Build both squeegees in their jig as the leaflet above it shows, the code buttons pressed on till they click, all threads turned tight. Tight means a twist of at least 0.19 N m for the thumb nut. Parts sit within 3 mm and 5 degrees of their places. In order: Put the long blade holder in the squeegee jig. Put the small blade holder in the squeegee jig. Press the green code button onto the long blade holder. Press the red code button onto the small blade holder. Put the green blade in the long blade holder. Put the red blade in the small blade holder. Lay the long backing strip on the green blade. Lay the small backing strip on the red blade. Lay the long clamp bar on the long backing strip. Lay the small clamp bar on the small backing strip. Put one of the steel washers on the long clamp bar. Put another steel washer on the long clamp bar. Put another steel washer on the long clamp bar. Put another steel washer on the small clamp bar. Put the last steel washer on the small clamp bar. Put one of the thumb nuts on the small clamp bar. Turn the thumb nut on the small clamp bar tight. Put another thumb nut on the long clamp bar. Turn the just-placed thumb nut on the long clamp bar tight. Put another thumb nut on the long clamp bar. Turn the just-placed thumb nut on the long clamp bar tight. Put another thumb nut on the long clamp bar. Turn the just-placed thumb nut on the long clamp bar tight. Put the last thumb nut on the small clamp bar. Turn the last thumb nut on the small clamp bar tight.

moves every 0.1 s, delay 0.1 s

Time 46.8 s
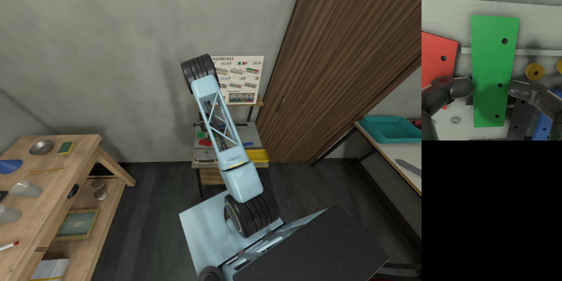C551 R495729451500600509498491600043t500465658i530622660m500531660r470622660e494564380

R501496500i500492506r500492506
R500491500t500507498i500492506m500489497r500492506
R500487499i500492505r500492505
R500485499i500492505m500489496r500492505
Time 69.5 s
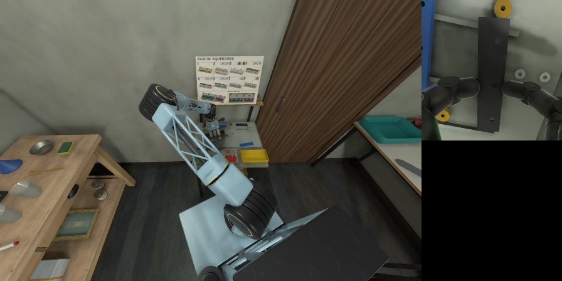C551 R513722448518598506517503402028t500472658i530605671m500523660r470605672e454585364

hold
Ri500496502m500489495r500495502
R500499499500498500500i500496502r500496502
R499499495498491501500
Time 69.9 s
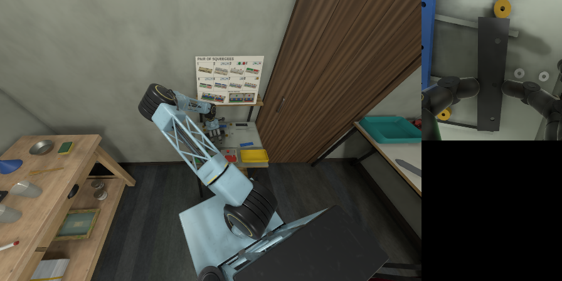C551 R513722448519598506517503402028t500472658i530598675m500523661r470597675e454585364

R497499490497483501500
R495499485495473501500e510479498
R492499480494464502500e515473498
R492499477493459502500
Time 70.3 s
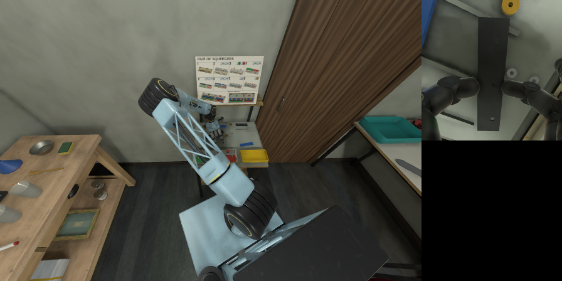C551 R512721443516599506545498411028t500472658i530595676m500523661r470594677e457579364

R492499477494458503500
R492499477494458503500
R492498477495458503500
R492498476496458503500
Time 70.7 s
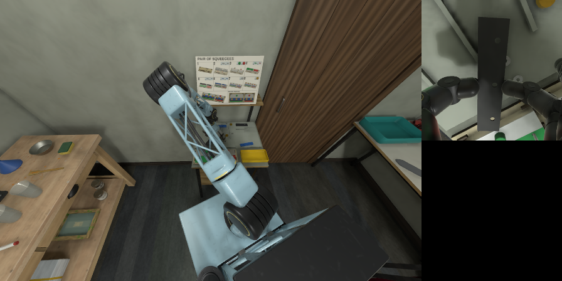C551 R508721434510599505588494453028t500472658i530595676m500523661r470594677e467566364

R492498476496458503500
R492499476497458503500
R492499477497458503500
R492499477498458503500
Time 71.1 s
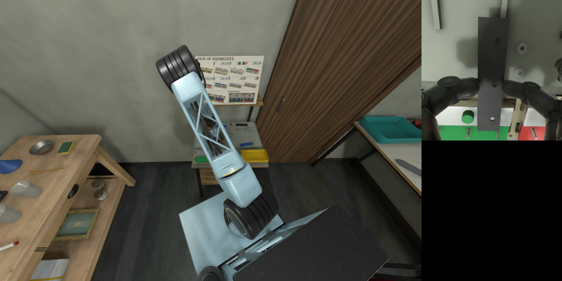C551 R505721425504600504600496505028t500472658i530595676m500523661r470594677e481554365

R492499477499458503500
R492499476499458504500
R492498476500458504500
R493499477501458504500
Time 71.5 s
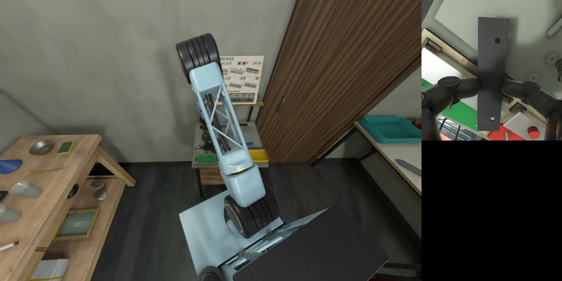C551 R501721414497600503574500567028t500472658i530595676m500523661r470594677e496546367

R493499477501458504500
R493499477501459504500
R493499479502462504500
R494500482502470503500
